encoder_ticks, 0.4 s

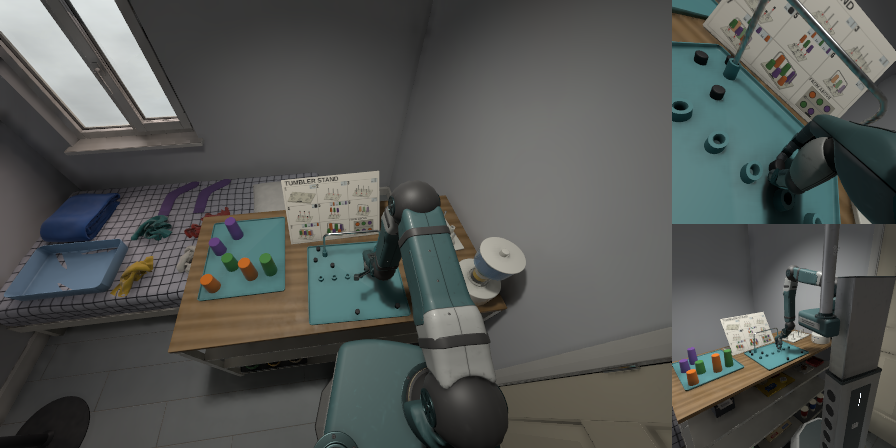R joints -17 69 112 -38 0, 510 155 23, 0 0 -100, 96 29 0, 4, tips 15 33 124, 16 61 125, 6 44 72. Torso joints 815. Base. Camera 13 188 959, 60 12 -79, 20 -98 0
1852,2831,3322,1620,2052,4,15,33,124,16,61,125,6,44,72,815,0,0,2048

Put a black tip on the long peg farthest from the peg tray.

1913,2739,3365,1667,2051,0,16,44,122,18,51,123,6,44,68,815,0,0,2048
